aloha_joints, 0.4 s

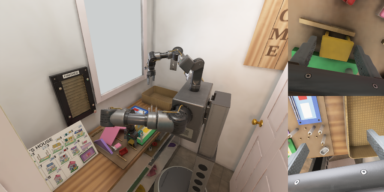R joints 132 34 -135 84 -75 35 131, 564 -386 342, 0 0 -100, 0 -100 0, 110. L joints 91 26 -120 114 -62 -11 82, 434 194 40, 0 0 -100, 100 -7 0, 70. Torso joints 759. Base. Camera -81 851 924, 45 -75 -48, -86 -51 -1
[1.589, 0.451, -2.092, 1.998, -1.087, -0.193, 1.430, 0.64, 2.301, 0.599, -2.361, 1.474, -1.310, 0.611, 2.289, 1.00, 0.759, 0.000, 0.000, 0.000]

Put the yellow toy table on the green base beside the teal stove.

[1.588, 0.451, -2.092, 1.997, -1.086, -0.193, 1.429, 0.42, 2.301, 0.599, -2.361, 1.474, -1.310, 0.611, 2.289, 1.00, 0.759, 0.000, 0.000, 0.000]
